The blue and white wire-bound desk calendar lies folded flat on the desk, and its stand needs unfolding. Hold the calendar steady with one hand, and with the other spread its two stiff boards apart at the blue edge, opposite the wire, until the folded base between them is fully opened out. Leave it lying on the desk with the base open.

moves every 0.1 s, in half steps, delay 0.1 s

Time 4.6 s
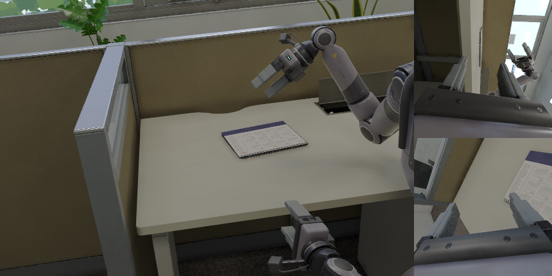C524 R530600543422562500545557569094e610625523 L536644453477502597509401504055e593644343

R498538567474526495500 L502532543508496481500
R498536567474526495500 L500518523506496491500e508500527
R498534567475526496500 L502508509502498496500
R498536567475526496500
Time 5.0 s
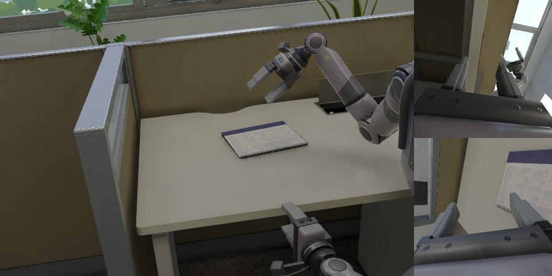C524 R530608558424565502558567547094e609625523 L536648459474500597500400500052e596645350

R498536567475526496500
R499536566474526495500
R499536566475526494500
R499536566475526494500
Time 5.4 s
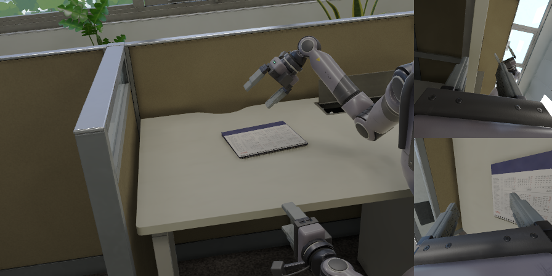C524 R530616572427568503567571521094e606622525 L536648459475500597500400500052e595645350

R499536566475526496500
R498542564478524497500
R497556560485516496500
R499556548493510498500
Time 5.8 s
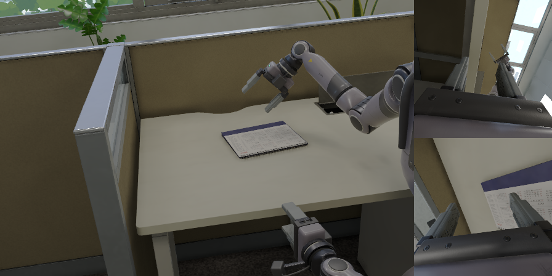C524 R529625585429570503570571498094e603618528 L536648459475500597500400500052e595645350

R498542531
R499524516
R499510506500500500500
hold
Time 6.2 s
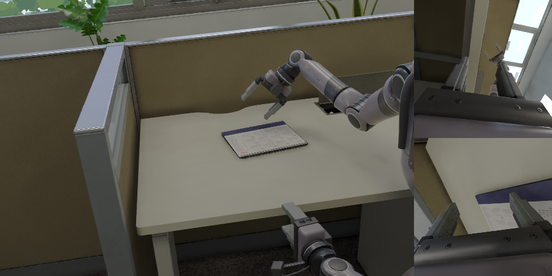C524 R529631590429571504571571496094e602617529 L536648459475500597500400500052e595645350

hold
hold
Re510496503
Re524488509
R503500500e535480514
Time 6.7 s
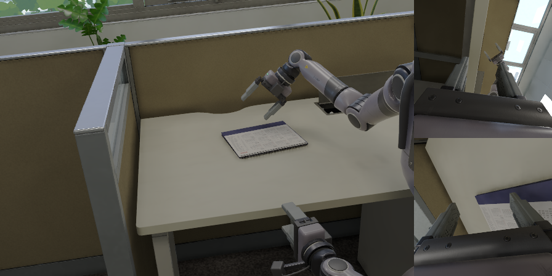C524 R529631590429571504571571496094e605616530 L536648459475500597500400500052e595645350

Re536476515
Re534474515
Re531472514
Re531470514
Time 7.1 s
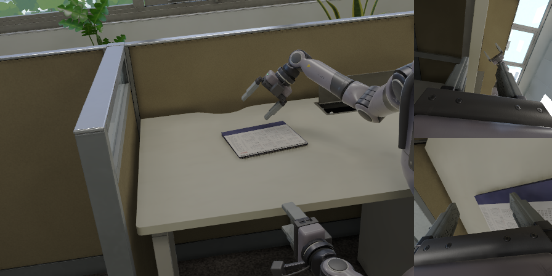C524 R529631590429571504571571496094e610612532 L536648459475500597500400500052e596645350

Re528468514
hold
hold
hold
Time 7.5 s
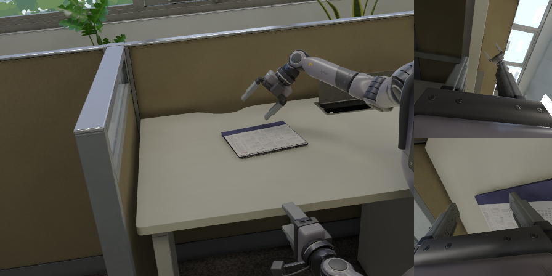C524 R529631590429571504571571496094e615607535 L536648459475500597500400500052e595645350

R501504502
R502514503
R502524503
R504530505
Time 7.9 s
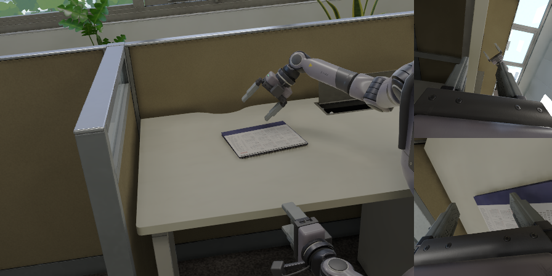C524 R529634590429571504571571497094e615607534 L536648459475500597500400500052e595645350

R504526505
R501518502
R500508500
R500506500
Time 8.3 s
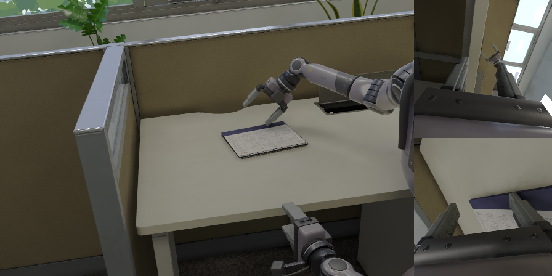C524 R530638591429571504571571497094e615608534 L536648459475500597500400500052e595645350

R500506497
R498506491
R494506479
R490506463
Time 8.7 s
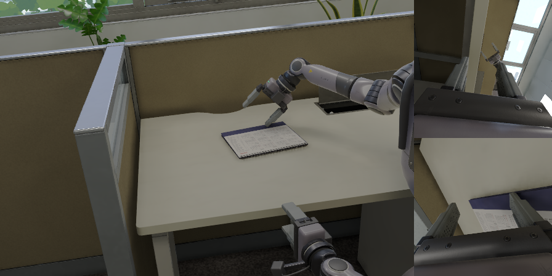C524 R529638589429571504570571497093e616609533 L536648459475500597500400500052e595645350

R486506445
R483506428
R479506416
R476506408
